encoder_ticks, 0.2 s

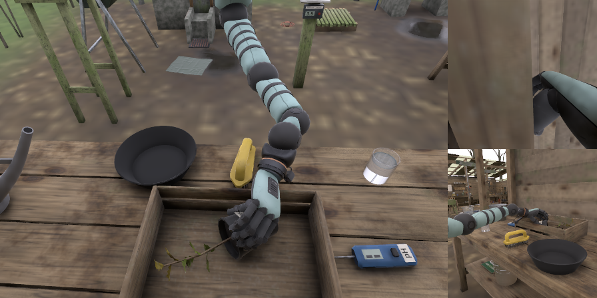R joints -17 75 27 43 -27 -60, 854 54 85, 42 -68 -60, 91 31 29, 77, tips 6 -12 122, 24 81 125, 5 81 126, -13 73 122, -34 73 109. Torso joints 41. Base. Camera 1127 55 624, -69 -7 -72, -7 100 -4
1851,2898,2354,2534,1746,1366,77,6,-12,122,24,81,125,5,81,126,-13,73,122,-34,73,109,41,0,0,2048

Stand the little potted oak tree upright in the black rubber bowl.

1852,2899,2344,2531,1753,1372,64,7,-10,123,24,79,125,5,79,126,-13,73,122,-34,73,109,41,0,0,2048
